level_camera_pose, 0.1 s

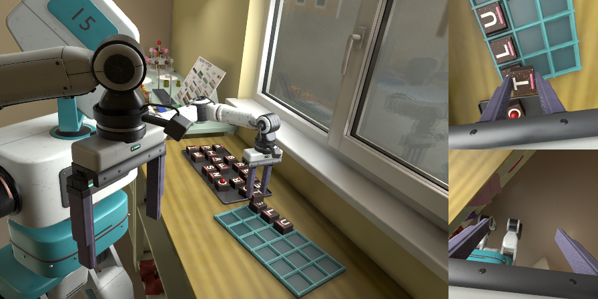R -118 356 435, 0 100 0, -49 0 -87, 128. L 178 637 1045, -1 100 0, -89 -1 -46, 45. Base. Camera 726, 4 42 91, 99 -10 0
R471589359500600500451500413128 L544659511499600500411499454045 B500500500

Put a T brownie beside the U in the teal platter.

R470589359500600500451500413128 L553659502500600500413500451044
